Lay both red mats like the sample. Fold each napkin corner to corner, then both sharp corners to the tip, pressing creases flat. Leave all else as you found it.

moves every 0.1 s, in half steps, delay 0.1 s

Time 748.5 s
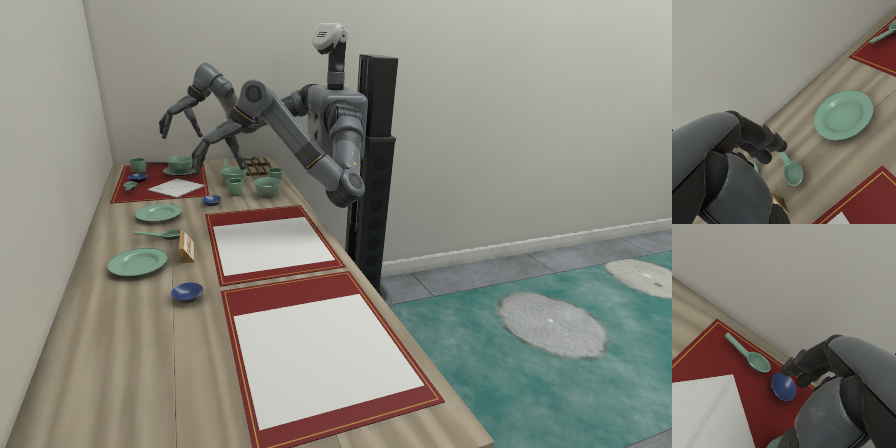C525 R369586612499600500404499473096t517487622i529606624m506607625r482607621e410589693 L425587525500600499596500527096t517513622i529394623m506393625r482393621e512602532

hold
R500496500 L500496500
R500486500e500486500 L500486500e500486500
R500470500e500470500 L500470500e500470500
R501458502e500460500 L501458502e500460500
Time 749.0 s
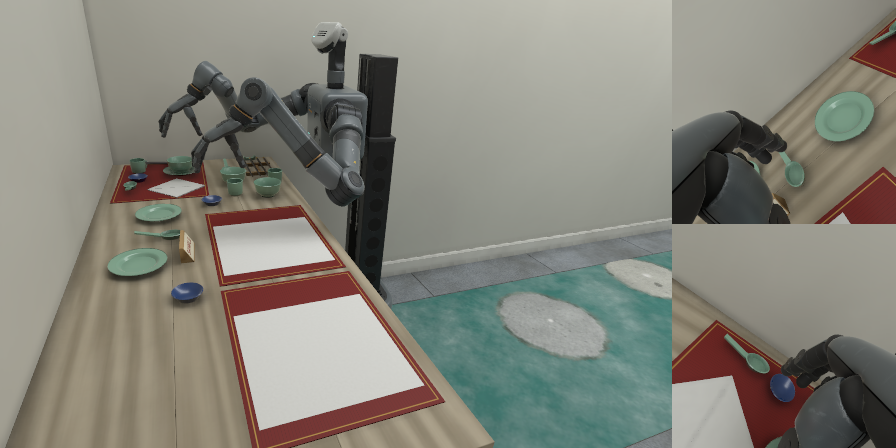C525 R369584612499600500404499473096t517487622i529606624m506607625r482607621e410588693 L425585525500600499596500527096t517513622i529394623m506393625r482393621e512601532

R501450502e499454498 L501450502e496454497
R500450500e499454498 L500450500e496454497
R500458500e500458500 L500458500e500458500
R500458500e500458500 L500458500e500458500
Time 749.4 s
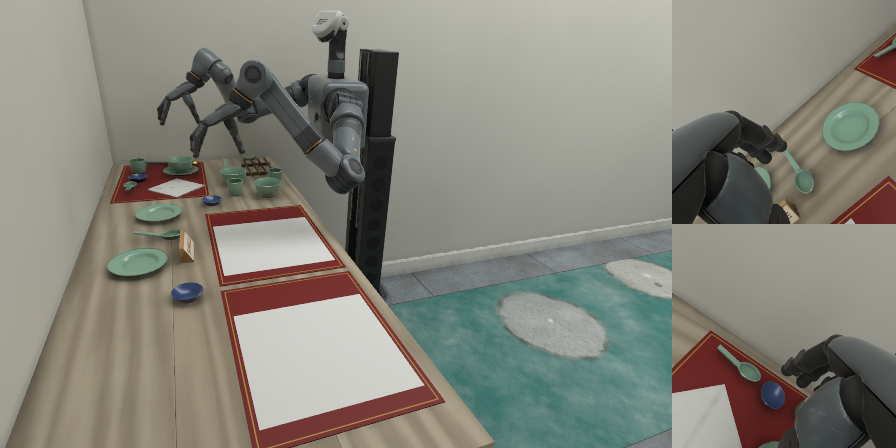C525 R369574612499600500404499473096t517487622i529606624m506607625r482607621e410578693 L425574525500600499596500527096t517513622i529394623m506393625r482393621e511591532

R501458502e500458500 L500458500e500458500
R501458502e500458500 L500458500e500458500
R500458500e500458500 L500458500e500460500
R500460500e500460500 L500460500e501460502
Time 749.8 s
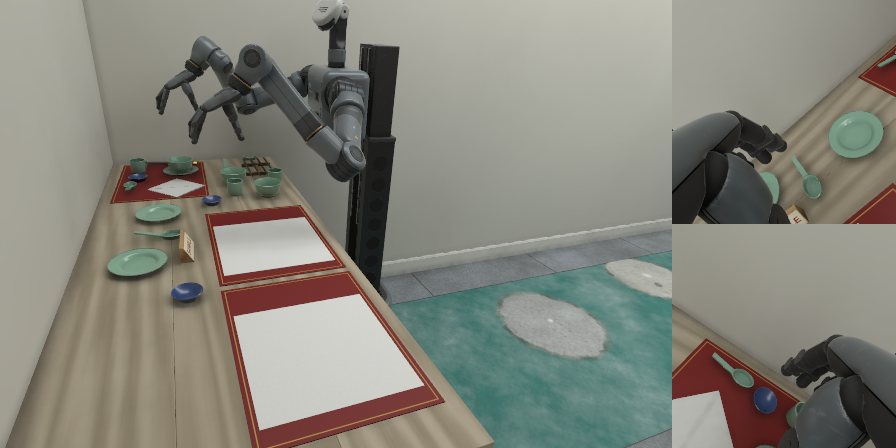C525 R369564612499600500404499473096t517487622i529606624m506607625r482607621e410569693 L425565525500600499596500527096t517513622i529394623m506393625r482393621e511582532

R500458500e500458500 L501458502e500458500
R500460500e500460500 L501460502e503460501
R500464500e501462502 L500464500e503462501
R500472500e502466504 L500472500e506466504
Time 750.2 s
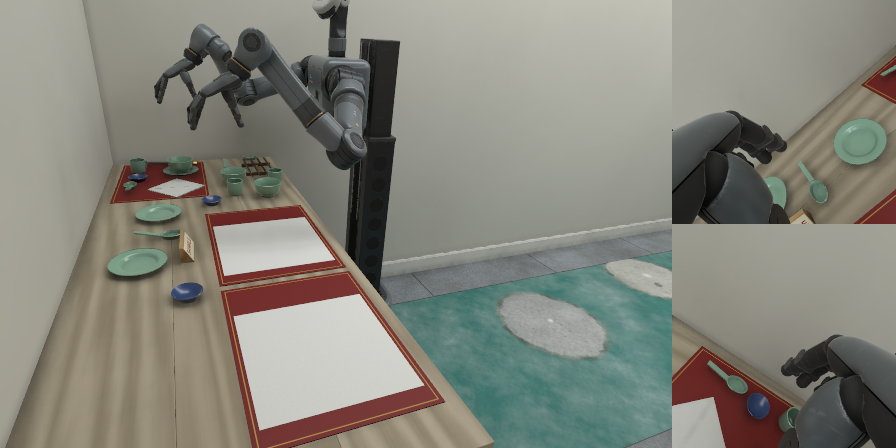C525 R369556612499600500404499473096t517487622i529606624m506607625r482607621e410560693 L425556525500600499596500527096t517513622i529394623m506393625r482393621e511573532

R500484500e502480504 L500484500e505480504
hold
R500500500 L500500500
hold
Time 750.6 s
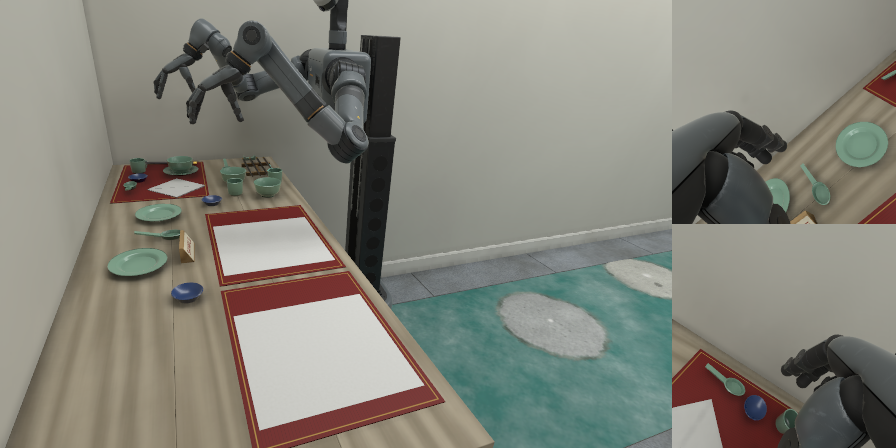C525 R369553612499600500404499473096t517487622i529606623m506607625r482607621e410556693 L425553525500600499596500527096t517513622i529394623m506393625r482393621e512569533

hold
hold
B497500500
B488500500
R503498501 B476500500
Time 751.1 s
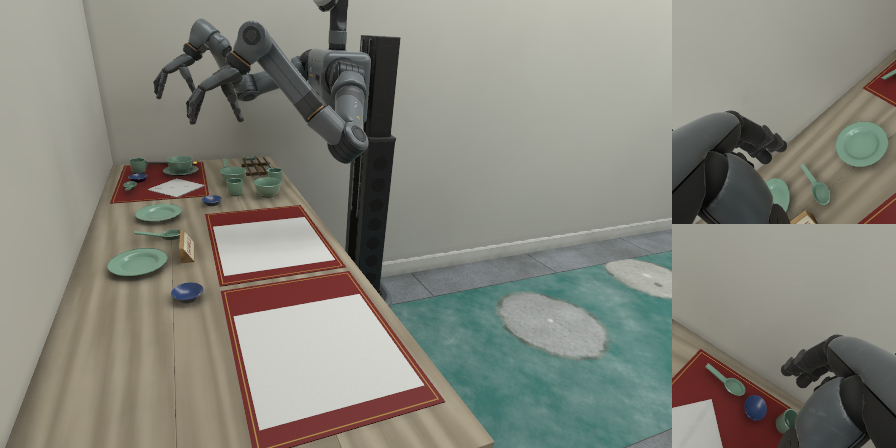C525 R369553612499600500404499473096t517487622i529606624m506607625r482607621e411556693 L425553525500600499596500527096t517513622i529394623m506393625r482393621e512569533

B464500500
B454500501
B445500501
B440500501
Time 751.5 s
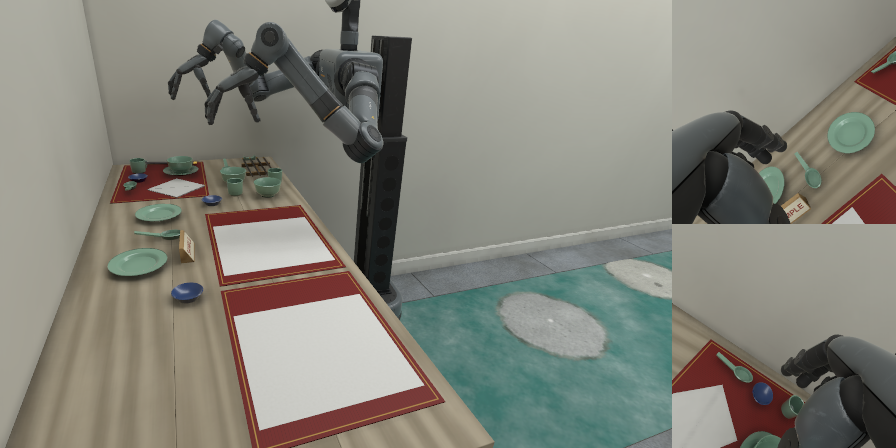C525 R383553616500600500404500473096t517487622i529606623m506607625r482607621e425556697 L439554529501600499596500527096t517513622i529394623m506393625r482393621e526569536

B436500501
B435500501
B436500500
B438500500
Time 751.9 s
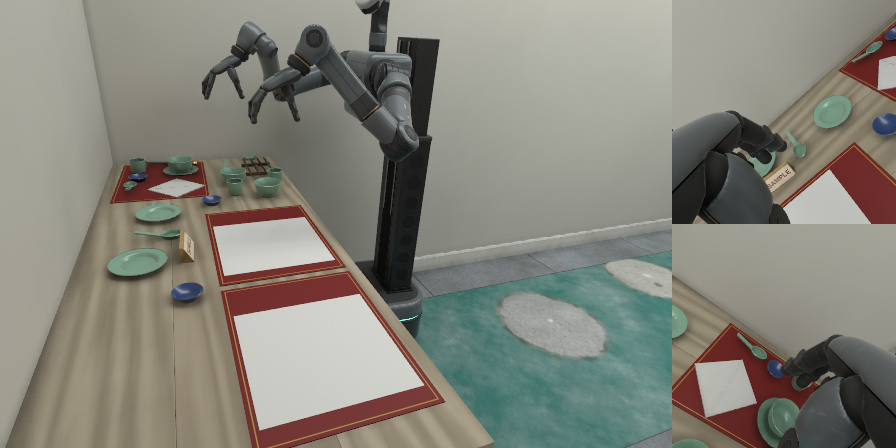C525 R410553623499600500404499473096t517487622i529606623m506607625r482607621e451556704 L466553536500600499596500527096t517513622i529394623m506393625r482393621e553569544

B444500500
B452500500
B462500500
B472500500
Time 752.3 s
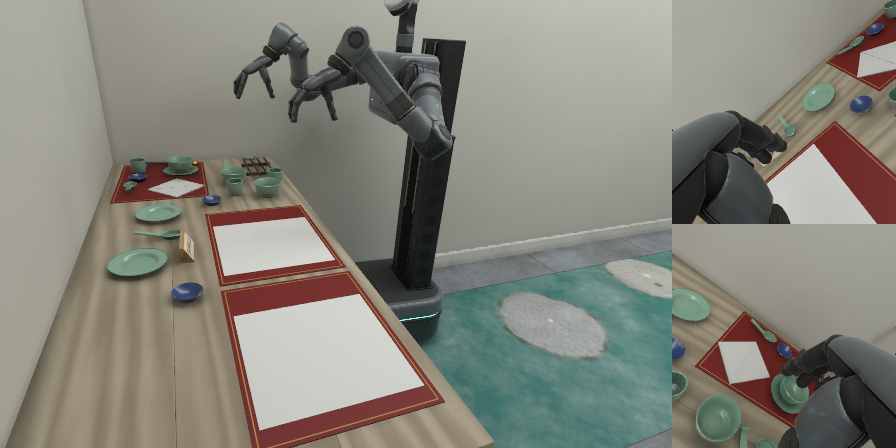C525 R434552630499600500404499473096t517487622i529606623m506607625r482607621e474556711 L490553543500600499596500527096t517513622i529394623m506393625r482393621e576569550

B484500500
hold
hold
hold
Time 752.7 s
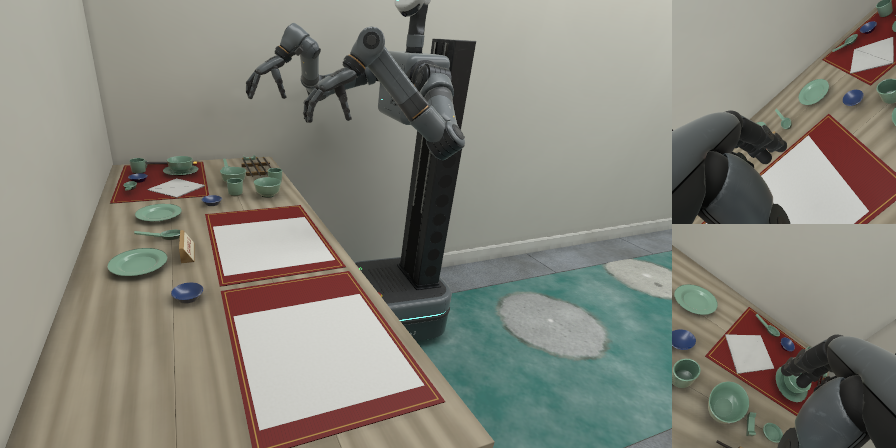C525 R442552632499600500404499473096t517487622i529606623m506607625r482607621e482556713 L498553545500600499596500527096t517513622i529394623m506393625r482393621e584569553

hold
hold
hold
B500500507
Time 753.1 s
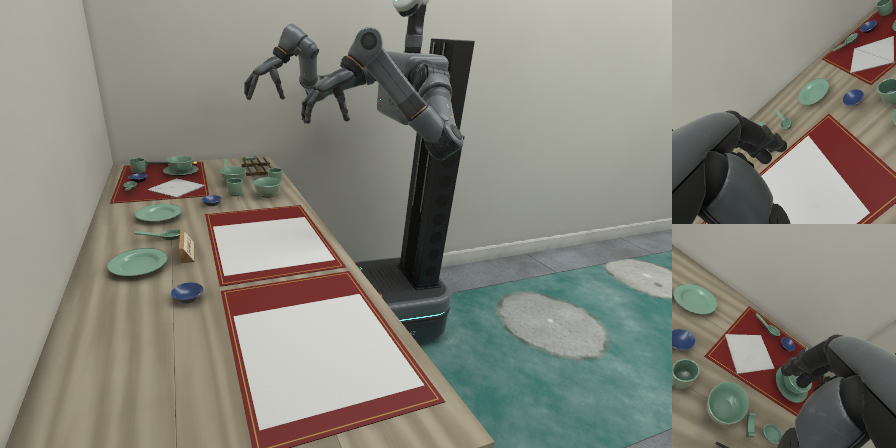C525 R441553632499600500404499473096t517487622i529606623m506607625r482607621e482556713 L497553544500600499596500527096t517513622i529394623m506393625r482393621e584569552

B500500522
R499502498 B500500540
L504500495 B500500556
R506498495 B500500564
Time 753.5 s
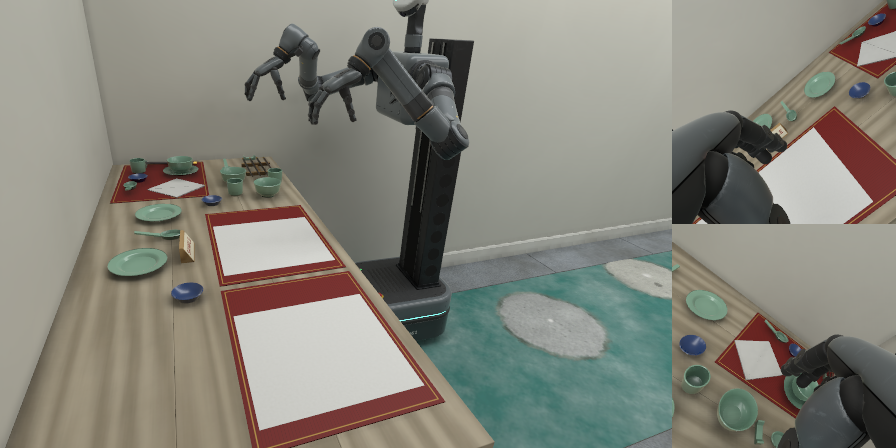C525 R443553624500600499405499467096t517487622i529606623m506607625r482607621e480556707 L504553540501600499595500533096t517513622i529394623m506393625r482393621e591569552

R504498495 L505500497 B500500568
B500500566
B500500558
B500500545
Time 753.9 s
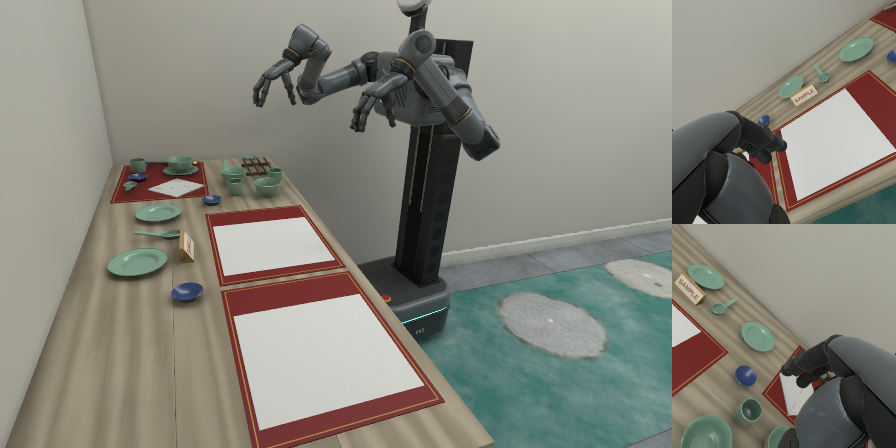C525 R457553596499600500414499449096t517487622i529606623m506607625r482607621e476556685 L533553526500600499586500550096t517513622i529394623m506393625r482393621e615569556

R499500503 B500500529
R497500504 L496500502 B500500512
R494500505 L493500504
hold
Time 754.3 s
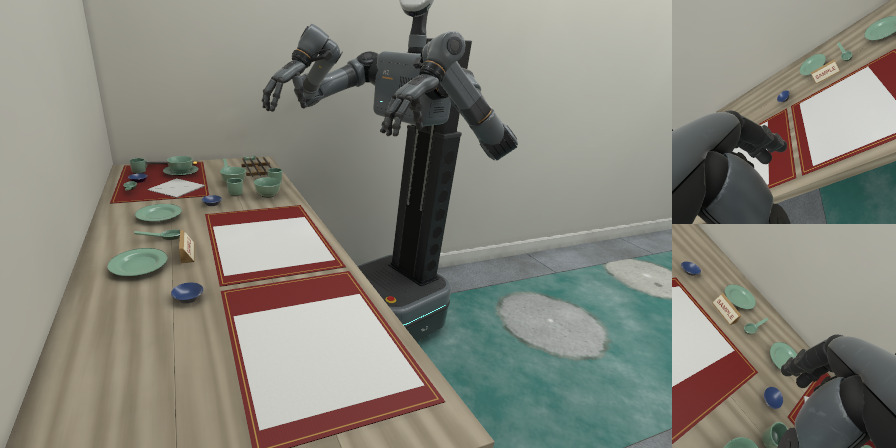C525 R465553584499600500419499441096t517487622i529606623m506607625r482607621e475556674 L548553521500600500581500559096t517513622i529394623m506393625r482393621e627569560

hold
hold
hold
hold
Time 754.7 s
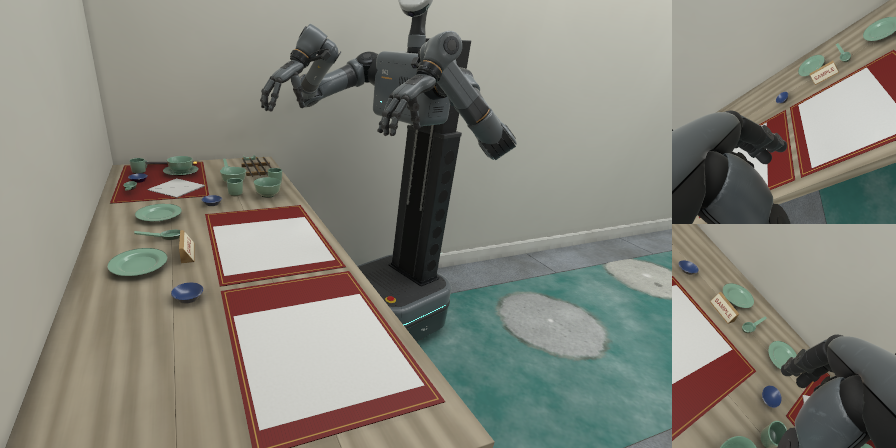C525 R464553585499600500419499442096t517487622i529606623m506607625r482607621e475556675 L547553522500600499581500558096t517513622i529394623m506393625r482393621e626569559

hold
hold
B501500504
B503500512
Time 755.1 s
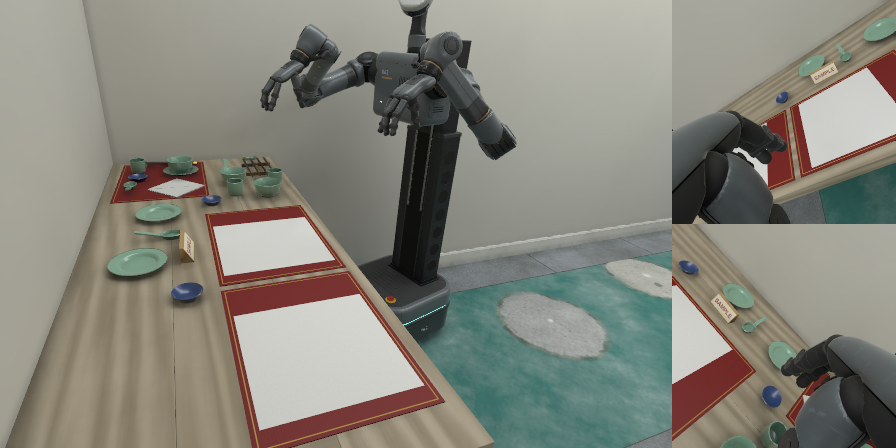C525 R464553585499600499419499442096t517487622i529606623m506607625r482607621e475556675 L547553522500600499581500558096t517513622i529394623m506393625r482393621e626569559

B505500523
R501500497 B507500533
L504500498 B509500541
R503500496 L504500498 B511501548
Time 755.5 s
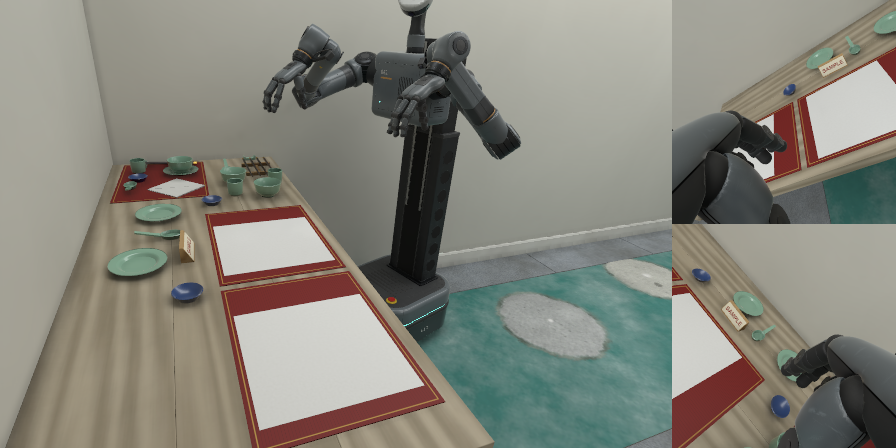C525 R468553577500600499422499437096t517487622i529606623m506607625r482607621e474556668 L554553519501600499578500563096t517513622i529394623m506393625r482393621e631569561

B513501555
B514501561
L502500499 B515501566
B517501572
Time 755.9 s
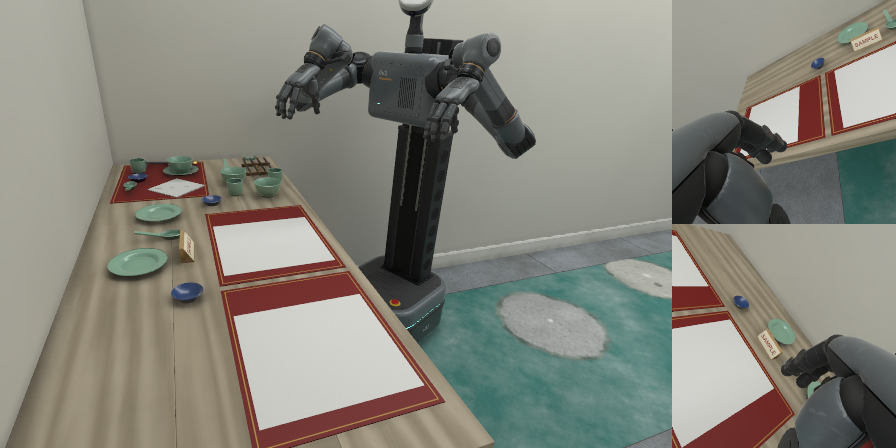C525 R481553556500600499433499425096t517487622i529606623m506607625r482607621e472556646 L575553512501600500567500575096t517513622i529394623m506393625r482393621e645569566

L503500501 B518501575
R502500499 B519501579
R502500499 B519502581
B519502583
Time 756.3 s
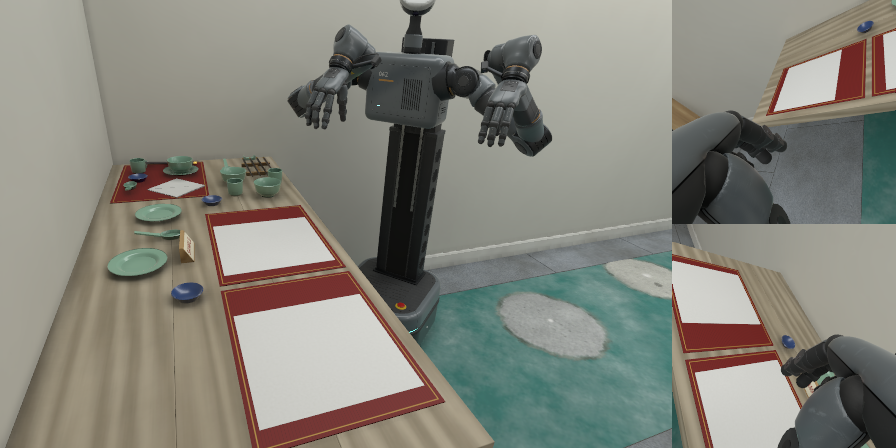C525 R505553530500600499452499412096t517487622i529606623m506607625r482607621e476556616 L606553509501600500548500587096t517513622i529394623m506393625r482393621e662569577

L503500501 B518502582
B519502581
B519502579
B518502576
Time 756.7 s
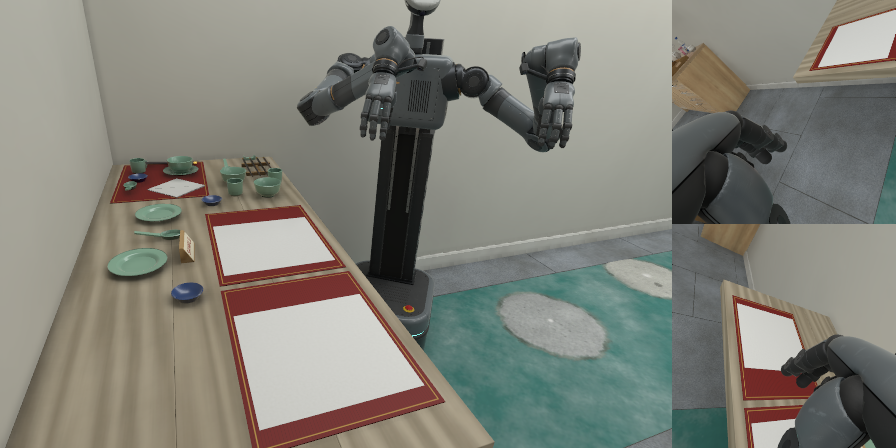C525 R537553509500600499475499403096t517487622i529606623m506607625r482607621e488555585 L641553514501600500525500597096t517513622i529394623m506393625r482393621e677569593

B517502572
B516501567
B514501561
L497498499 B512501555
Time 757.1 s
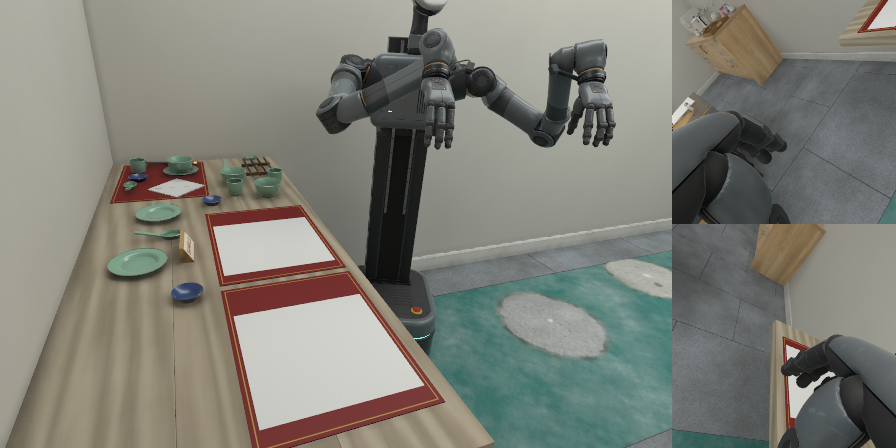C525 R570553497500600499497499400096t517487622i529606623m506607625r482607621e505555561 L670554525501600500503500600096t517513622i529394623m506393625r482393621e688569610

B511501549
R496500502 B510501541
B508501532
B505501524
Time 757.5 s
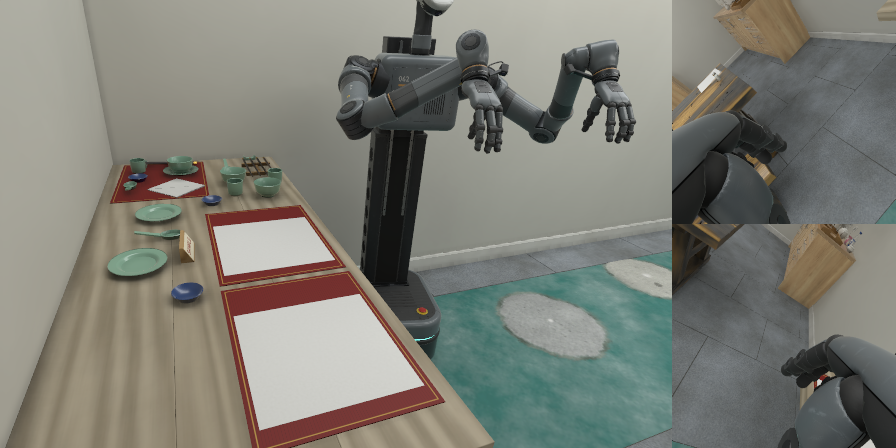C525 R593553494500600499512499401096t517487622i529606623m506607625r482607621e519556547 L687553536501600500488500599096t517513622i529394623m506393625r482393621e692569623

R496498500 B503501516
L496498500
B503501501
B508501500
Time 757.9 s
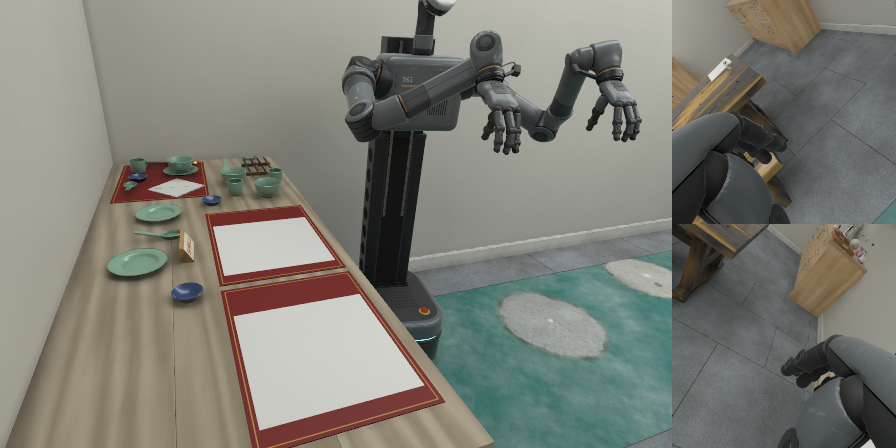C525 R600553493500600499517499401096t517487622i529606623m506607625r482607621e524556542 L693553540501600500483500599096t517513622i529394623m506393625r482393621e693569627

B514501500
B521501499
B527501497
B533500495
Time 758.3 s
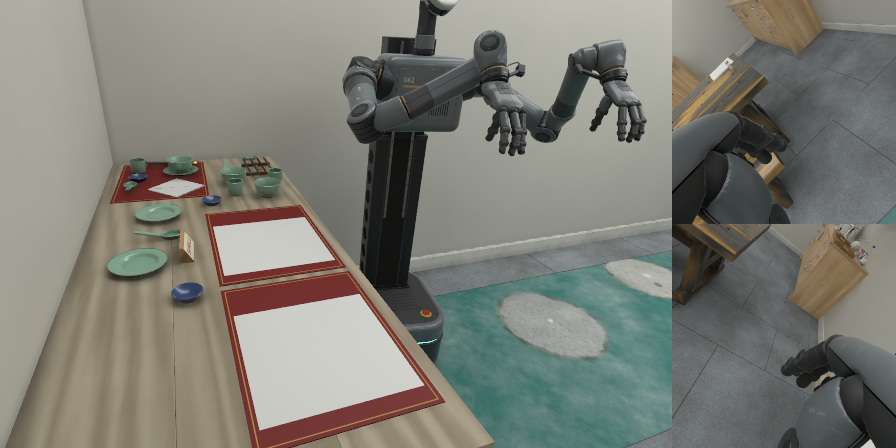C525 R602553489500600499518499402096t517487622i529606623m506607625r482607621e525556536 L694553536501600500482500598096t517513622i529394623m506393625r482393621e695569623

B538500494
B543500494
B548500495
B553499495
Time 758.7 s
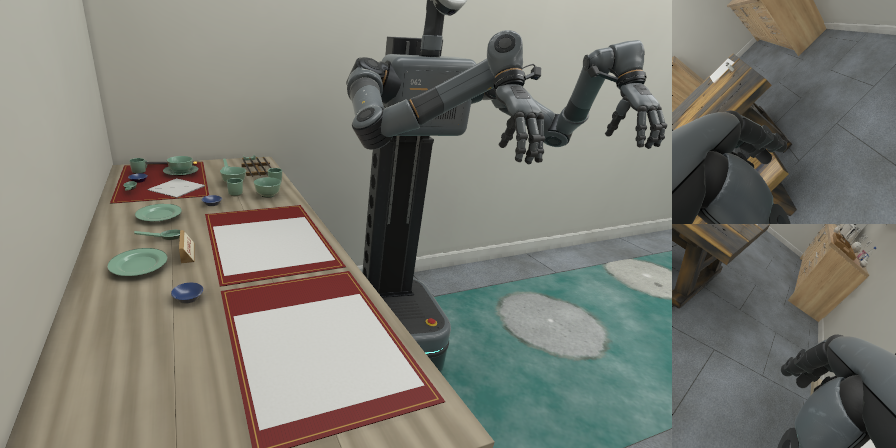C525 R605553473500600499518499402096t517487622i529606623m506607625r482607621e528556521 L697553520501600500482500598096t517513622i529394623m506393625r482393621e697569607

L501502497 B557499495
B561499496
B564499498
B568499499
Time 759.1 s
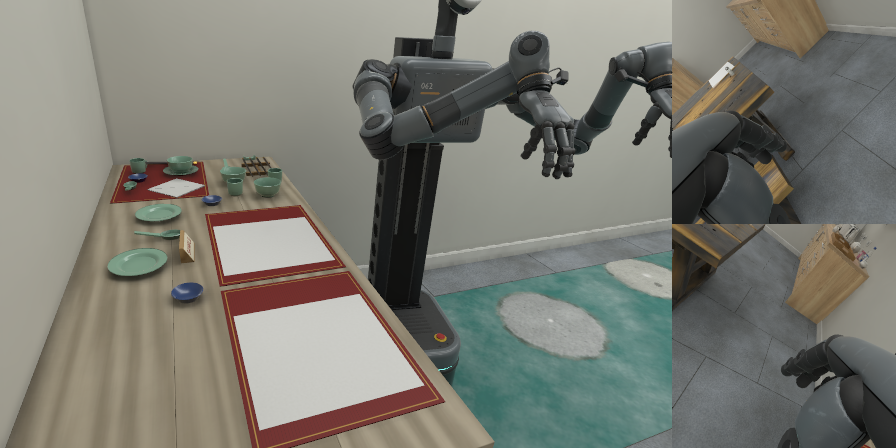C525 R609553448500600499518499402096t517487622i529606623m506607625r482607621e532556497 L701553495501600500482500598096t517513622i529394623m506393625r482393621e702569583

B569499499
B572499500
B572499501
B573499502
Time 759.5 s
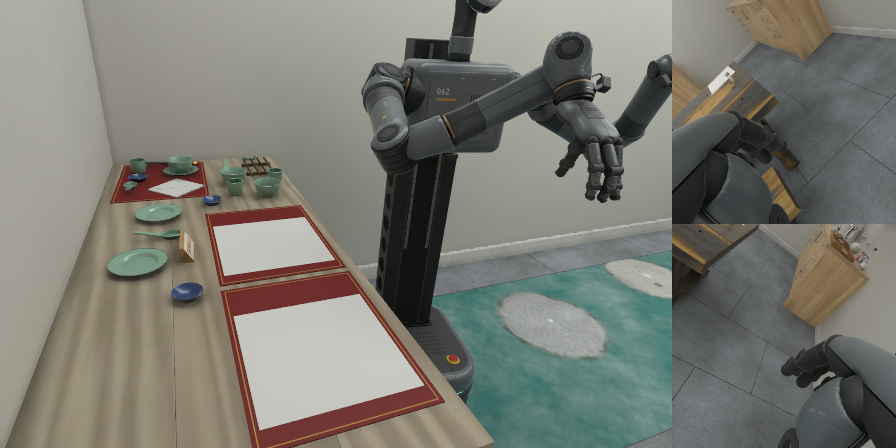C525 R614553419500600499517499402096t517487622i529606623m506607625r482607621e537556467 L706553465501600500483500598096t517513622i529394623m506393625r482393621e707569553

B573499502
B573500502
B573500503
B571500502
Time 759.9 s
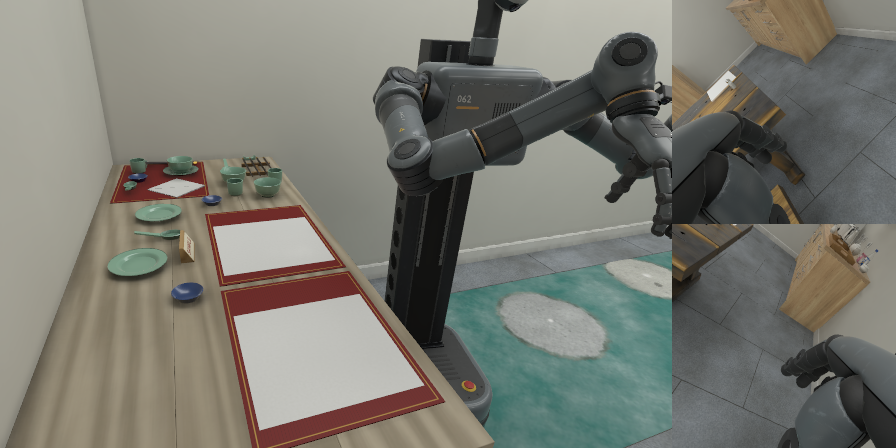C525 R619553387500600499517499402096t517487622i529606623m506607625r482607621e543556436 L711553434501600500483500598096t517513622i529394623m506393625r482393621e712569521

B569500501
B566500501
B565500501
B561500500
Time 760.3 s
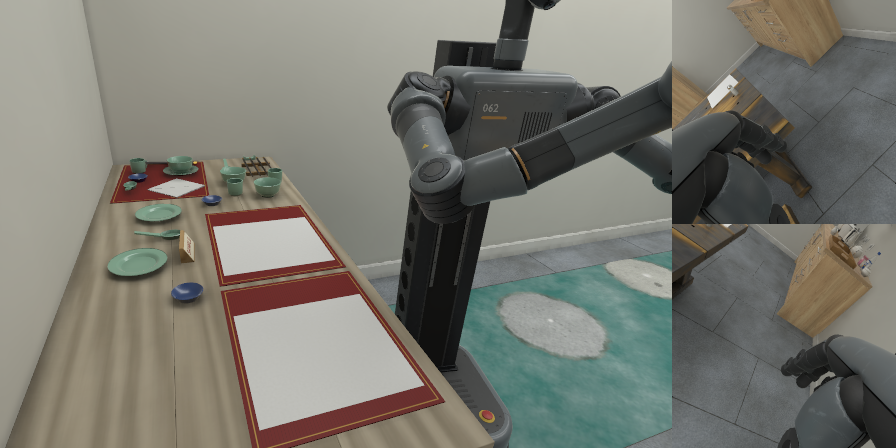C525 R625553357500600499518499402096t517487622i529606623m506607625r482607621e548556406 L717554405501600500482500598096t517513622i529394623m506393625r482393621e718569492

B557500500
B551500500
B547500501
B543500501
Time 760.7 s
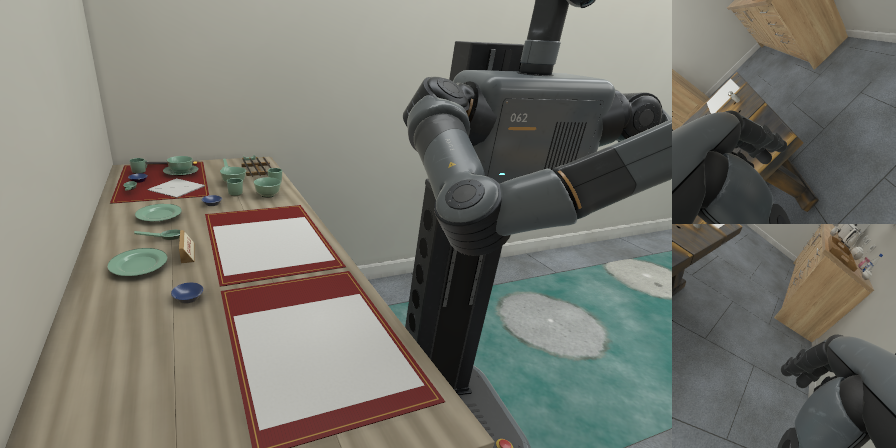C525 R630553332500600500518500402096t517487622i529606623m506607625r482607621e553556381 L722554380501600500482500598096t517513622i529394623m506393625r482393621e722569468

B537500500
B532500500
B526500500
B520500500
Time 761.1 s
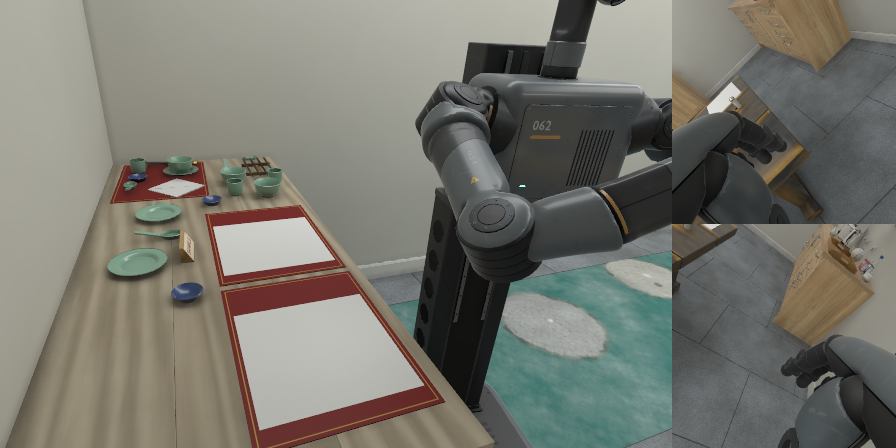C525 R633553316500600499518499402096t517487622i529606623m506607625r482607621e556556365 L725554363501600500482500598096t517513622i529394623m506393625r482393621e725569451

B514500500
B507500500
B502500499
B498500494
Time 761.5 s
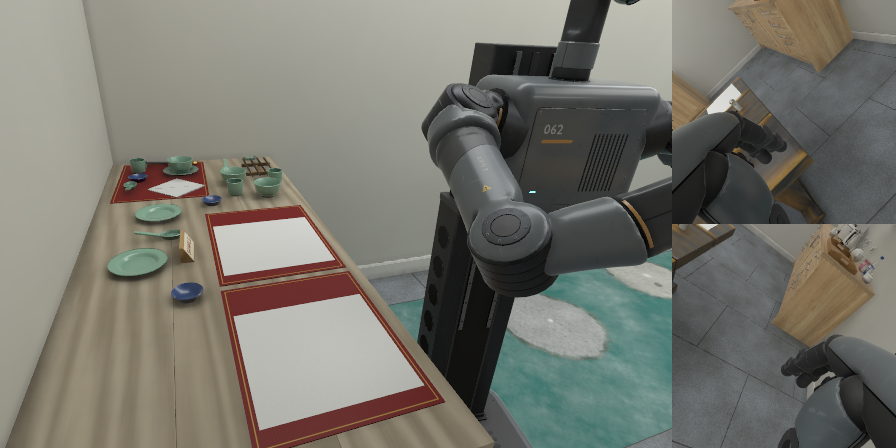C525 R634553310500600500518499402096t517487622i529606623m506607625r482607621e557556358 L726554357501600500482500598096t517513622i529394623m506393625r482393621e726569445

B496500487
B494500478
R496500500 B492500470
L496500497 B489500463
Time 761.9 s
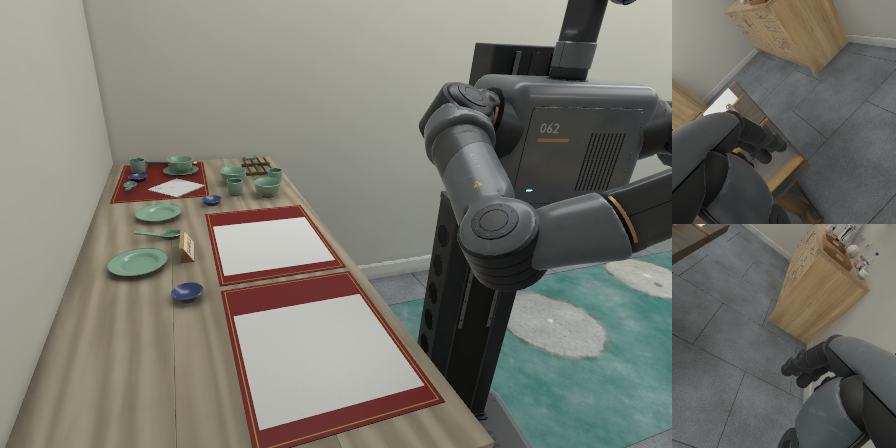C525 R629553311500600499515499401096t517487622i529606623m506607625r482607621e554556361 L723553355501600500485500599096t517513622i529394623m506393625r482393621e725569442

B487500456
R496498502 B486500450
B484500445
B483501439
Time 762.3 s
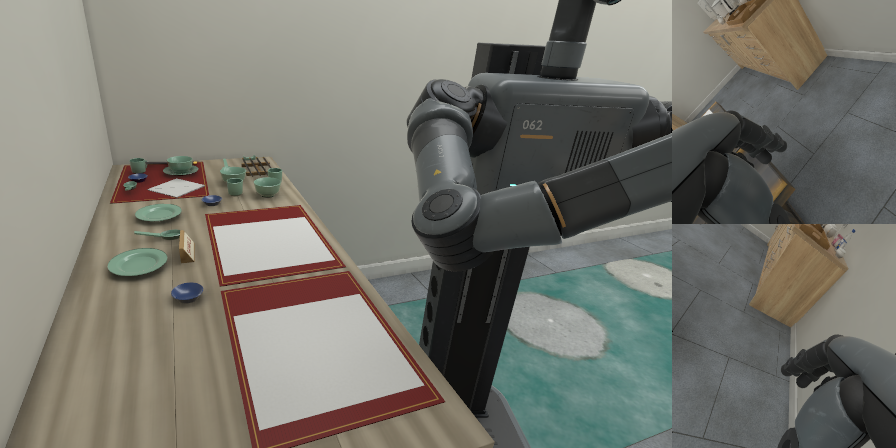C525 R609553314500600499502499400096t517487622i529606623m506607625r482607621e541556374 L707554346501600500498500600096t517513622i529394623m506393625r482393621e722569432

L498498501 B481501433
B480501429
L498498501 B478501425
R499498503 B478502421
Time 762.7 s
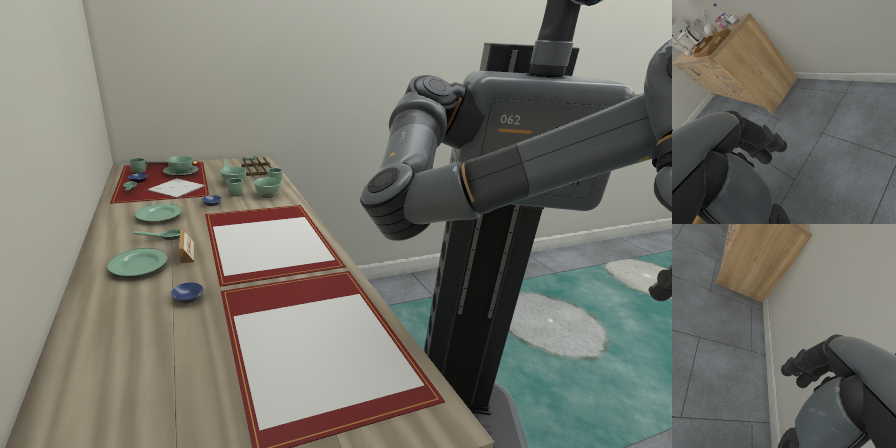C525 R580553324500600499483499401096t517487622i529606623m506607625r482607621e525556396 L683553336501600500517500599096t517513622i529394623m506393625r482393621e714569418

B477502418
L498500501 B476502416
B476502416
B476502414
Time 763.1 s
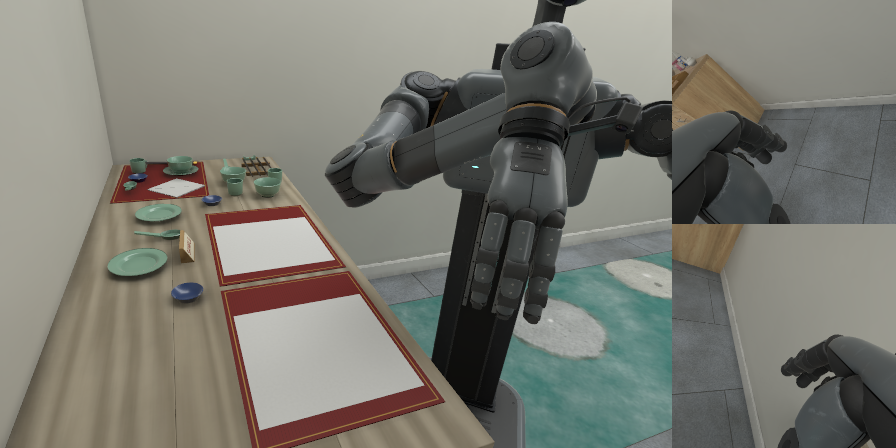C525 R548553343500600499460499408096t517487622i529606623m506607625r482607621e512556427 L651553331501600500540500592096t517513622i529394623m506393625r482393621e701568403

B476502415
B476502417
B476502418
L502500499 B476502420
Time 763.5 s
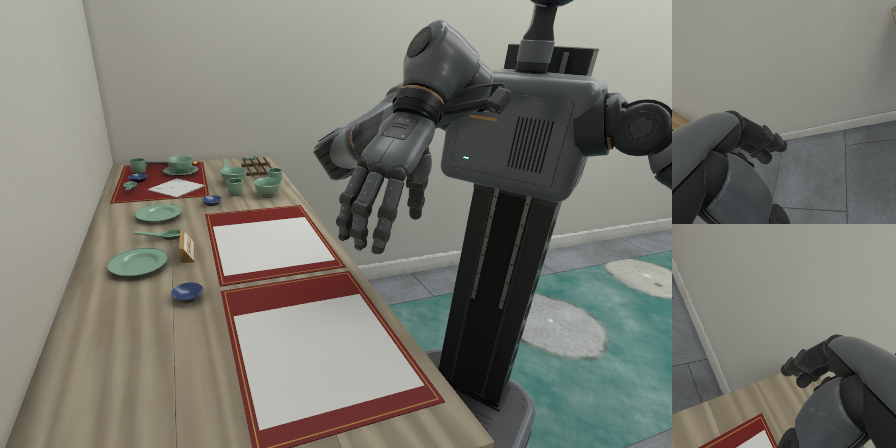C525 R520553372500600499438499421096t517487622i529606623m506607625r482607621e506556462 L616553334501600500562500578096t517513622i529394623m506393625r482393621e683568391

B478502423
B479502427
B480502431
B481502437
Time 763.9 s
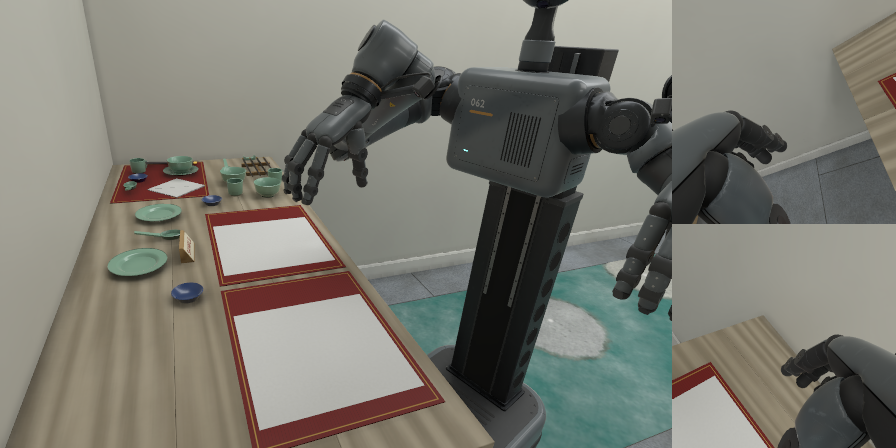C525 R502553404500600499421499438096t517487622i529606623m506607625r482607621e509556495 L586553344501600499579500562096t517513622i529394623m506393625r482393621e664568384

B483501442
R502500499 B484501447
R501500497 L502500499 B486501452
B488501457
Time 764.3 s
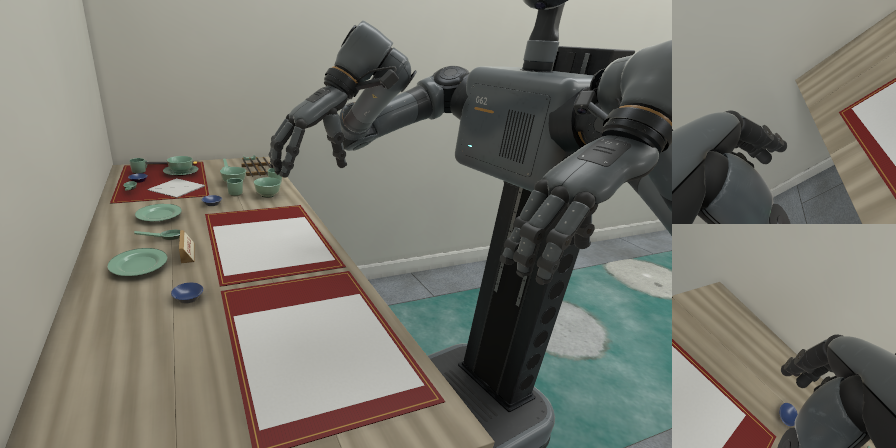C525 R493553431499600499412499453096t517487622i529606623m506607625r482607621e517556519 L565553357500600499589500546096t517513622i529394623m506393625r482393621e649568382

L502500499 B490501465
B492501473
R501500497 B494501480
B496501487
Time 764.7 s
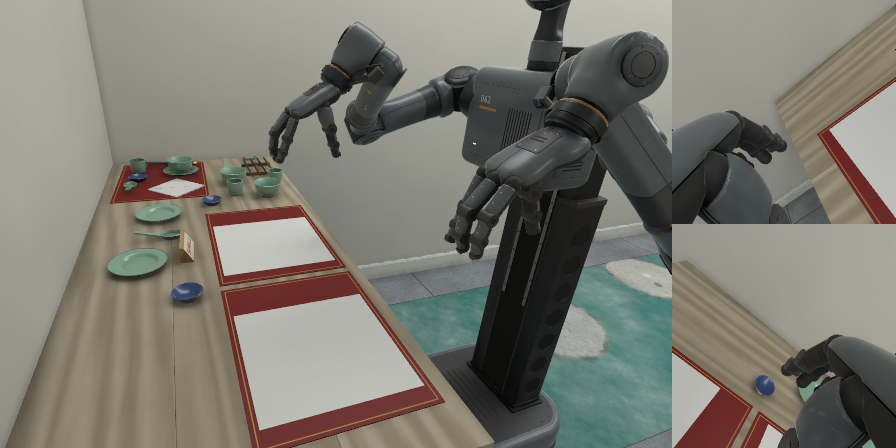C525 R490553448499600499407499464096t517487622i529606623m506607625r482607621e523556533 L554553367500600499593500536096t517513622i529394623m506393625r482393621e640569383

R501500497 L501500497
hold
hold
hold
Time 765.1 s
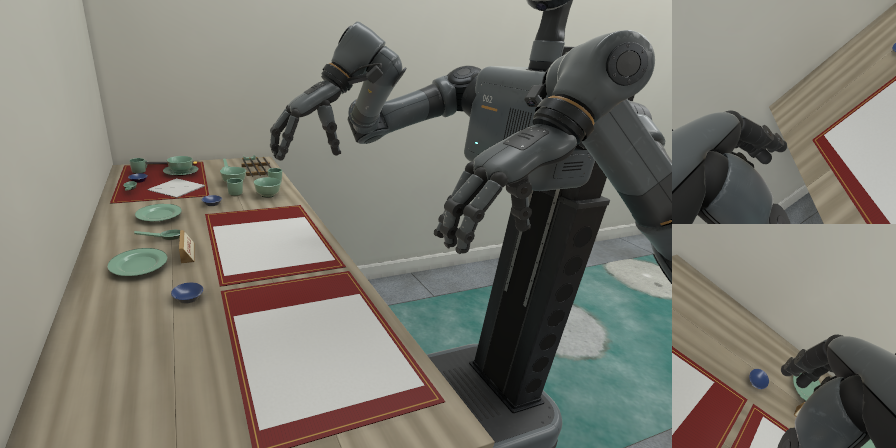C525 R490553451499600500406499466096t517487622i529606623m506607625r482607621e525556535 L552553368500600499594500534096t517513622i529394623m506393625r482393621e639569383

L501500502
hold
hold
hold
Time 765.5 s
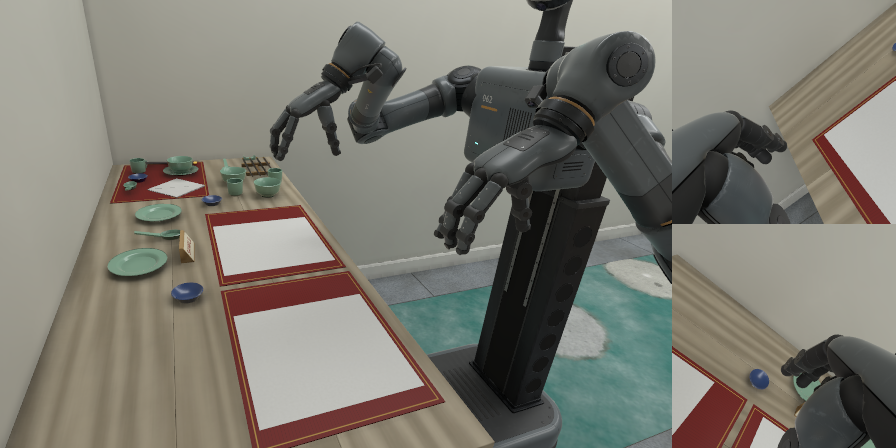C525 R490553451499600500406499466096t517487622i529606623m506607625r482607621e525556535 L552553368500600499594500534096t517513622i529394623m506393625r482393621e639569383

B501500496
B505500485
B509500471
R495502503 L495500503 B510500465
